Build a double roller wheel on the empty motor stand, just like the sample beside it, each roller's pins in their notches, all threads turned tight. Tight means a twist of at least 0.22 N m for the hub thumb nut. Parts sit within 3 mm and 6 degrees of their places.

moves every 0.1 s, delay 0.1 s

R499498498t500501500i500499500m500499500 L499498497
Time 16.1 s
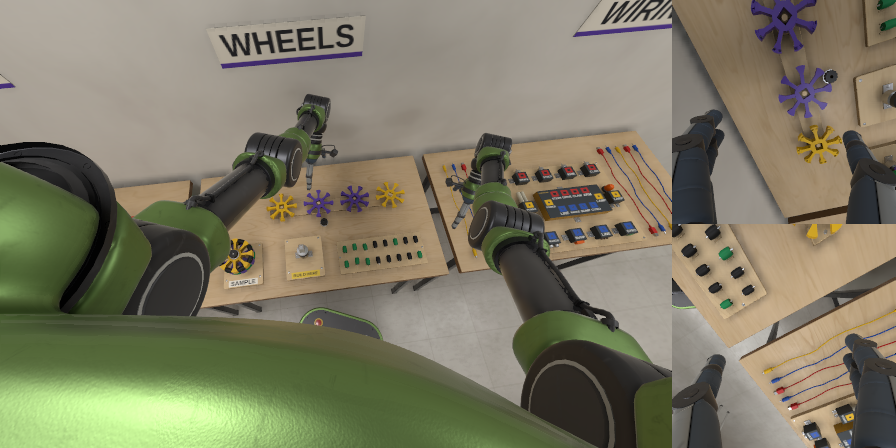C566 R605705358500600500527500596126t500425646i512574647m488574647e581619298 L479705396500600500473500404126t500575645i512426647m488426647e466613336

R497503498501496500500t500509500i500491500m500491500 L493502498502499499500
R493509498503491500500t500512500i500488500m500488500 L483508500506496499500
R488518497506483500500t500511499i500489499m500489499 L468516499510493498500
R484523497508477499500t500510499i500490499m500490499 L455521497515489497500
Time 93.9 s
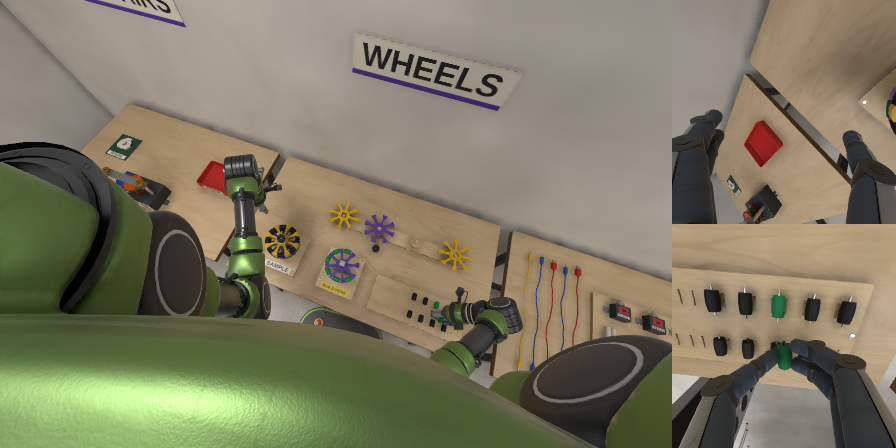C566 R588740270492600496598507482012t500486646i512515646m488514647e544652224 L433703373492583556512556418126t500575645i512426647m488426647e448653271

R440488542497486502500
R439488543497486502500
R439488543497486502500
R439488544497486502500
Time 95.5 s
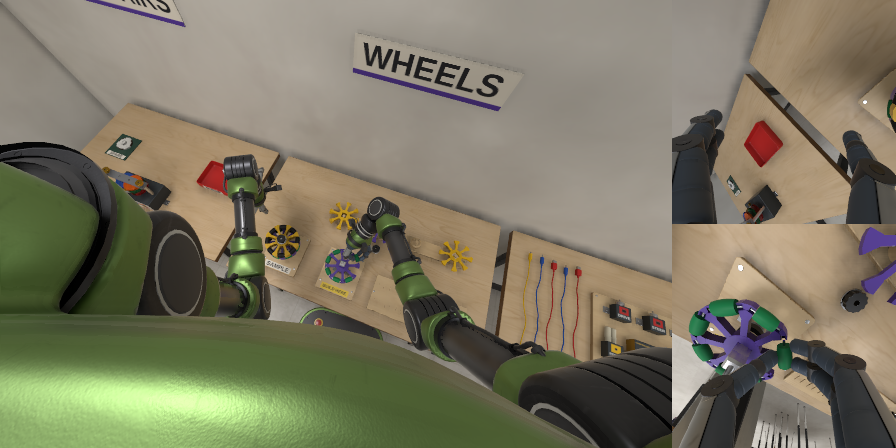C566 R518730320499597476592510537012t500486645i512515646m488514647e551649259 L433703372492583555512556418126t500575645i512426647m488426647e448653270

hold
hold
R500500499501497500500
R500500497501495500500
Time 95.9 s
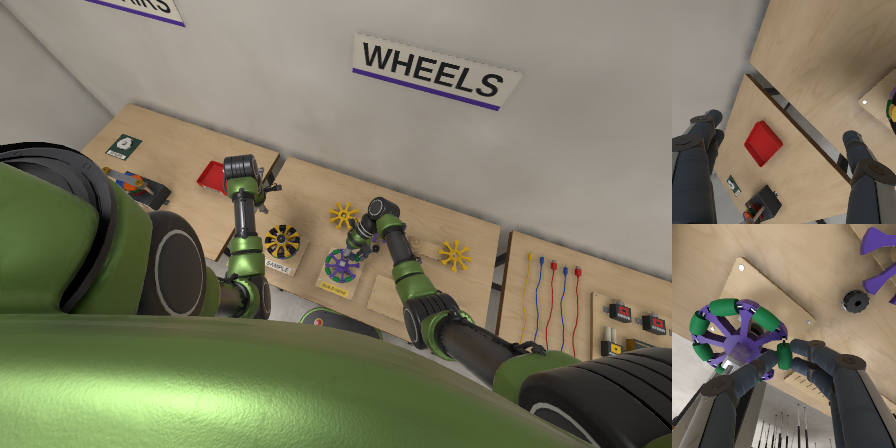C566 R518730320498597477592511537012t500486645i512515646m488514647e550649259 L433703372492583556512556418126t500575645i512426647m488426647e448653270

R500500497501495500500
R500501498
R500502499
R500503499
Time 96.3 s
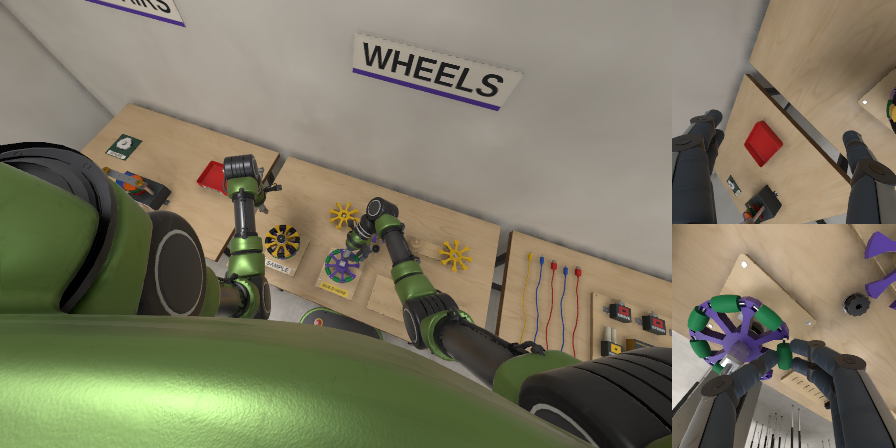C566 R518731320499597477590511541012t500486645i512515646m488514647e550649259 L433703372492583556512556418126t500575645i512426647m488426647e448653270

R500504499
R500503500501500500500
R501503500504500501500
R501503498507500503500
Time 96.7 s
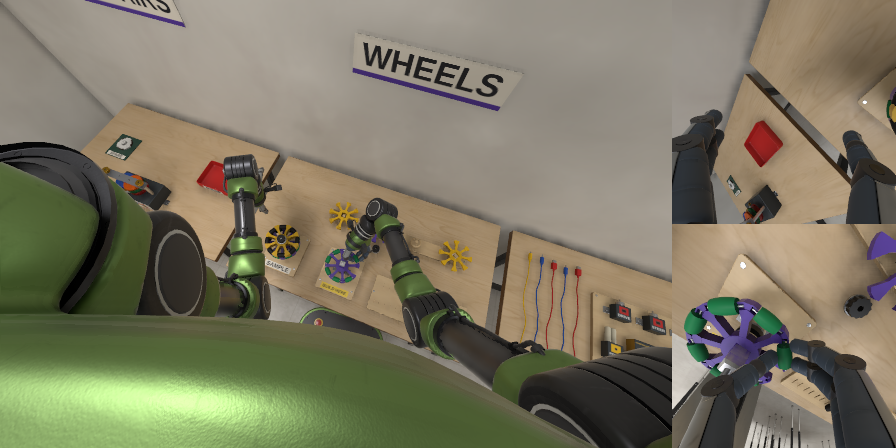C566 R517732320499598478590510542012t500486645i512515646m488514647e550648260 L433703372492583555512556418126t500575645i512426647m488426647e448653270

R502503496510500505500
R502503496511500505500
R502503496511500505500
R501503496510500505500
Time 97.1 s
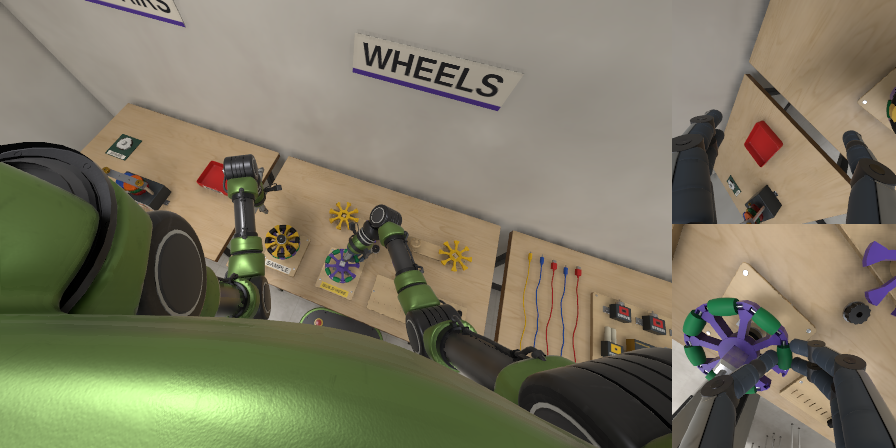C566 R518733319494599489590510543012t500486645i512515646m488514647e551650254 L433703372492583556512556418126t500575645i512426647m488426647e448653270

hold
hold
R501500499
hold
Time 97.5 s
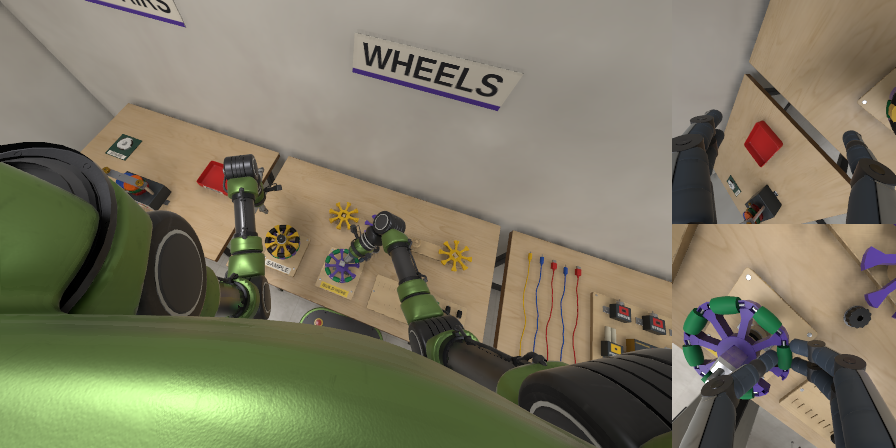C566 R518734319490599496589510543012t500486645i512515646m488514647e553652249 L433703373492583556512556418126t500575645i512426647m488426647e448653271

hold
hold
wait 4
Rt500505499i500496499m500496499
Rt500501500i500499500m500499500
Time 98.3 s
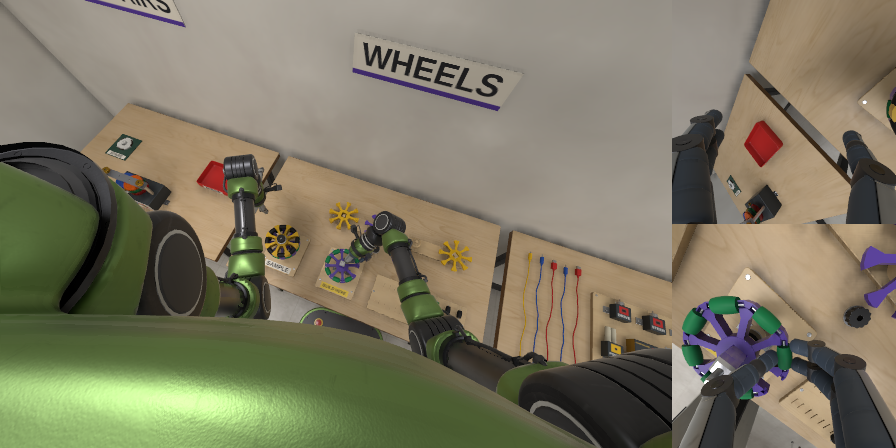C566 R518734319490599496589510543012t500486645i512515646m488514647e553652248 L433703372492583556512556418126t500575645i512426647m488426647e448653270

Rt500499500i500502500m500502500
Rt500497500i500503500m500503500
Rt500497500i500504500m500503500
Ri500503500
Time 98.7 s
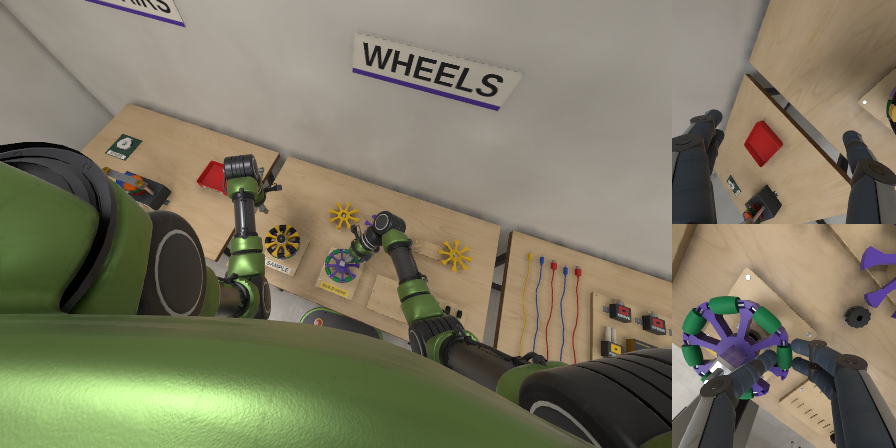C566 R518734319490599496589510543016t500484646i512516647m488516647e553652248 L433703372492583556512556418126t500575645i512426647m488426647e448653270

Rt500498500i500501500m500502500
Ri500499500
R503493497500501500500t500499499i500499500
R507483495501502500500
R520481488501506499500
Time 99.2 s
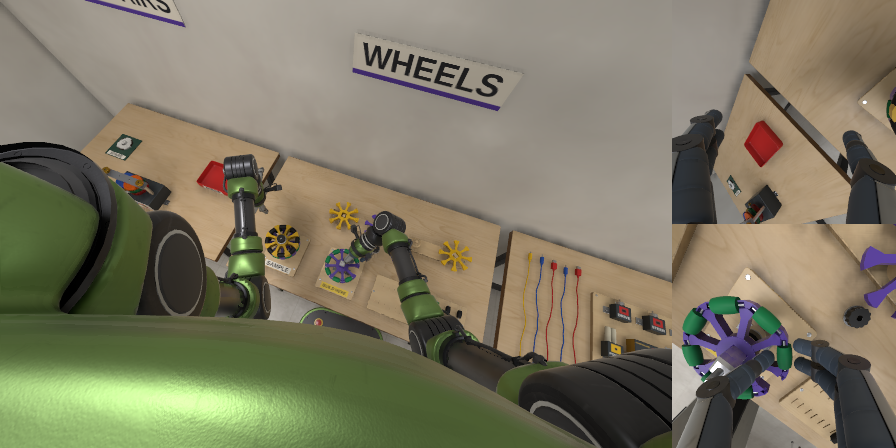C566 R518734319490599496590510543021t500481646i512518647m488518647e553652248 L433703372492583555512556418126t500575645i512426647m488426647e448653270

R538490478501512498500
R555502470500518498500
R563509465500520498500
R566511464500521497500
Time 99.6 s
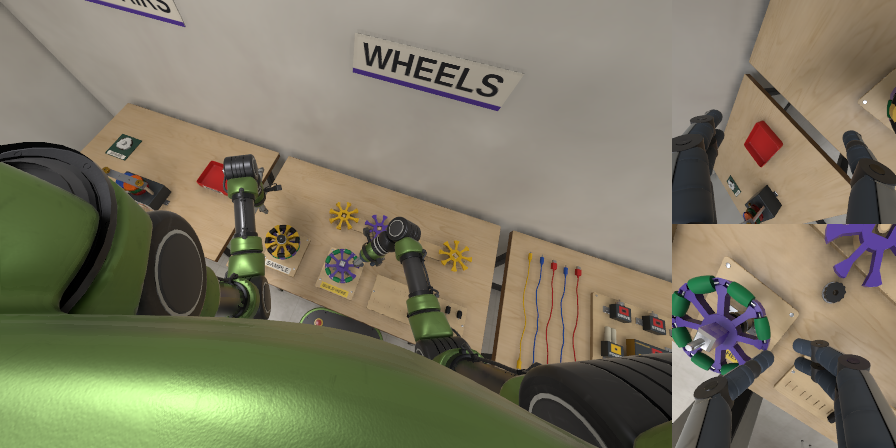C566 R529730313492600498594509532021t500480645i512518647m488518647e556653236 L433703372492583556512556418126t500575645i512426647m488426647e448653270

R566512464500521497500
R566512464500522496500
R566512464500521496500
R566512464500521496500
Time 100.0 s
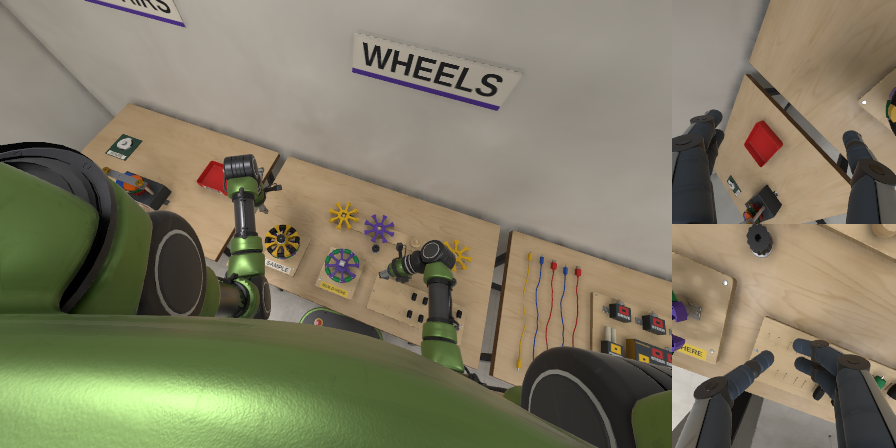C566 R552734301493600500600507507021t500480645i512518647m488518647e553653223 L433703373492583556512556418126t500575645i512426647m488426647e448653271

R566512464499521496500
R565512464499521496500
R564512464498521497500
R555513470499518497500
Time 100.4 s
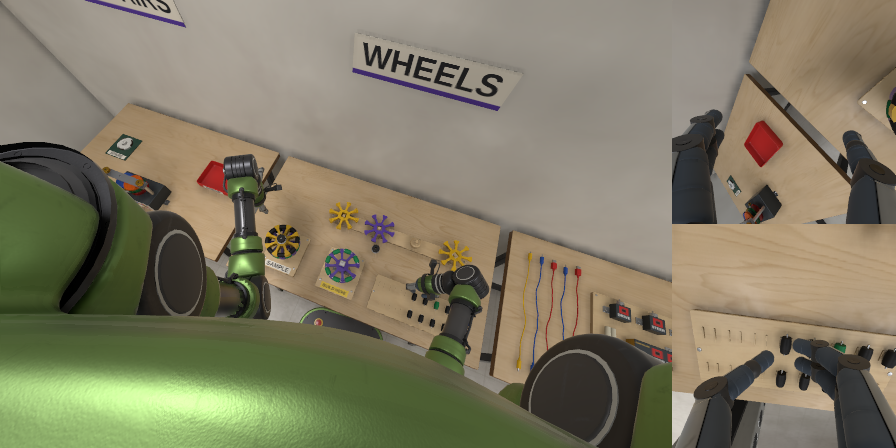C566 R576738289497600501598503481021t500480645i512518647m488518647e547652220 L433703373492583556512556418126t500575645i512426647m488426647e448653271

R540517478499513497500
R523516487
R510511494
hold
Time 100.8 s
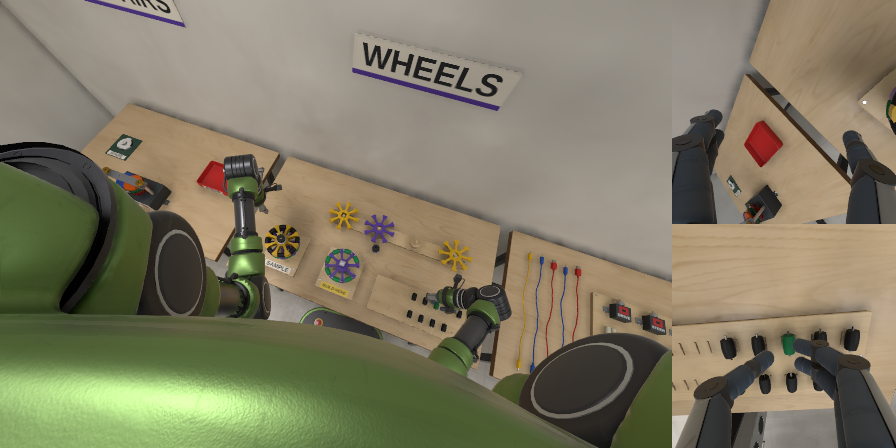C566 R591743280499600500593501464021t500480645i512518647m488518647e546652224 L433703373492583556512556418126t500575645i512426647m488426647e448653271

hold
hold
hold
hold
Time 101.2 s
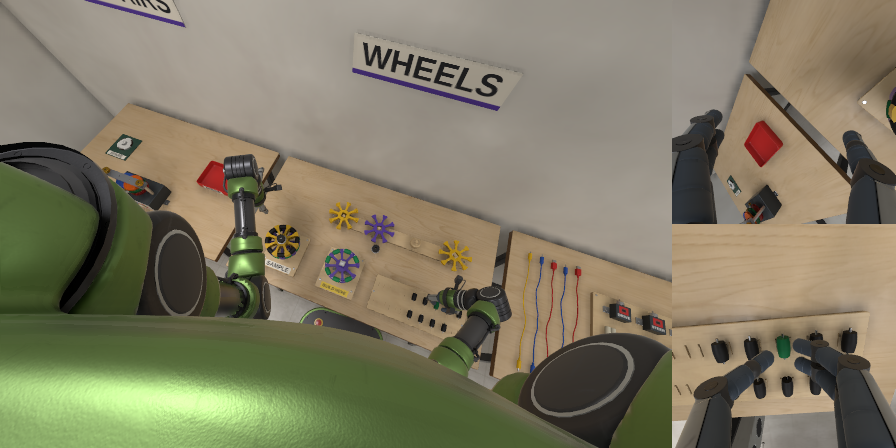C566 R592744280500600500593500464021t500480645i512518647m488518647e547653225 L433703373492583556512556418126t500575645i512426647m488426647e448653271

hold
R500500500
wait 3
R500500499500501500500t500498500i500502500m500502499
R500502499
R500504499i500502500
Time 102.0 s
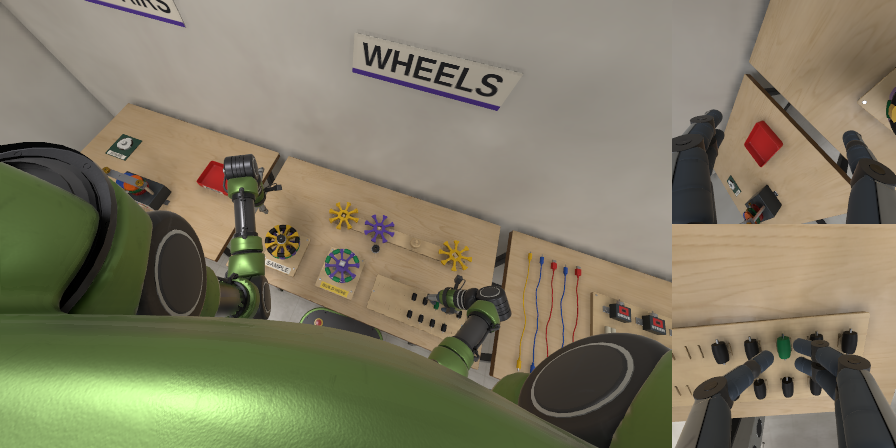C566 R592745280500600500593500463022t500480645i512519647m488519647e547653225 L433703373492583556512556418126t500575645i512426647m488426647e448653271

R500506499m500501500
R500506499
R500506499
R500507499
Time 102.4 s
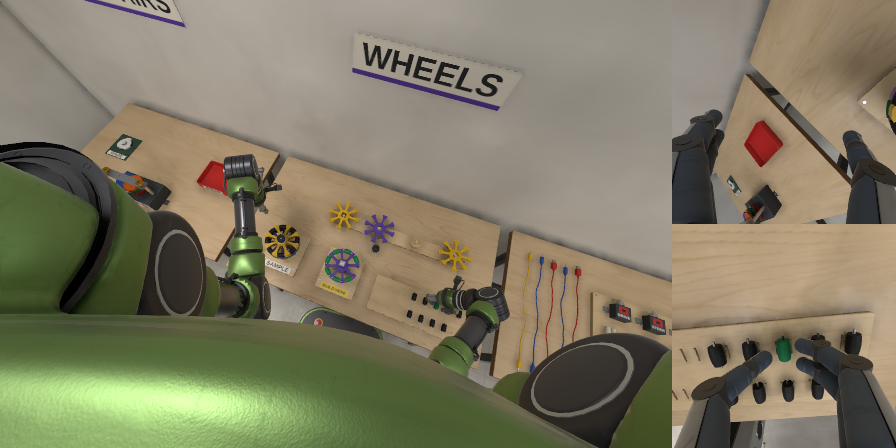C566 R592747280500600500593500463025t500479645i512520647m488520646e547653225 L433703373492583556512556418126t500575645i512426647m488426647e448653271

R500507499
R500506499
R500505499
R500504499
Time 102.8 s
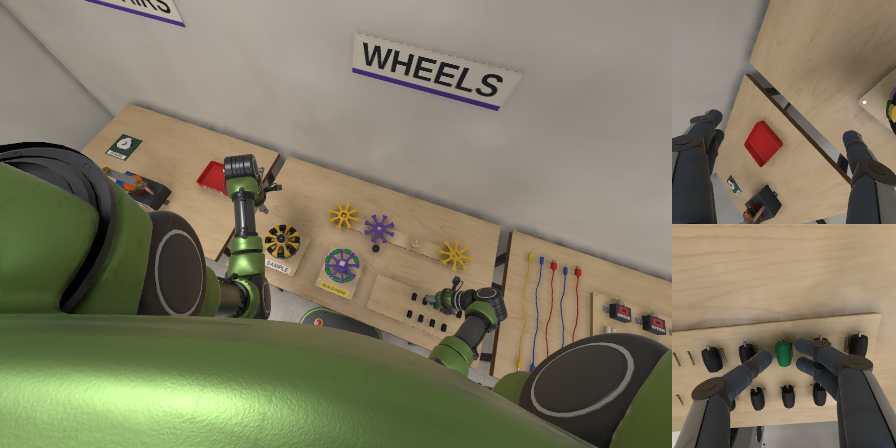C566 R592749280500600500593500463025t500479645i512520647m488520646e548653226 L433703373492583556512556418126t500575645i512426647m488426647e448653271

hold
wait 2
Rt500501500i500498500m500499500
Rt500504500i500495500m500496500
Ri500495500
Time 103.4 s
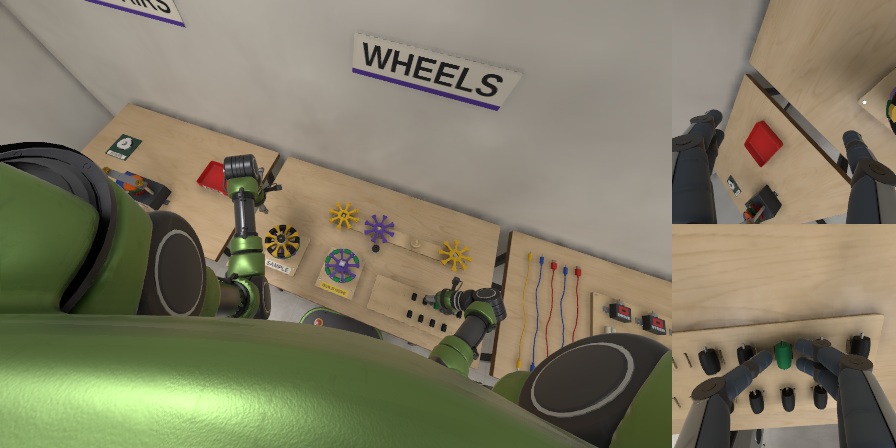C566 R592750280500600500593500463025t500479645i512520647m488520646e549653226 L433703373492583556512556418126t500575645i512426647m488426647e448653271

Rt500504500i500495500m500496500
Rt500504500i500495500m500496500
Rt500504500i500495500m500496500
Rt500499500i500499500m500495500
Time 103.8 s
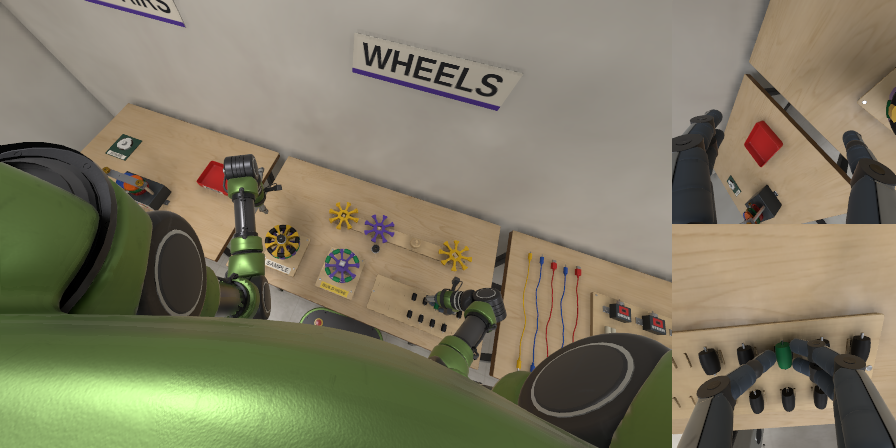C566 R592750280500600500593500463015t500483645i512514647m488516646e549653226 L433703373492583556512556418126t500575645i512426647m488426647e448653271

Rt500502500i500498499m500499500
Rt500505498i500495498m500498499
Rt500510496i500493497m500496498
R500499500m500495497
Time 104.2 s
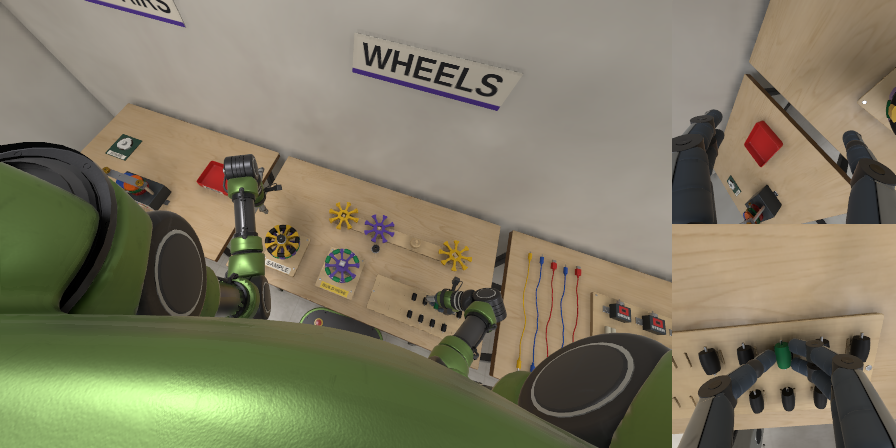C566 R592750280500600500593500463013t500483646i512513647m488514647e549653226 L433703373492583556512556418126t500575645i512426647m488426647e448653271

R498491501i500493498m500494498
R494480502500500501500
R478475508499501502500i500492497
R460476516498501503500
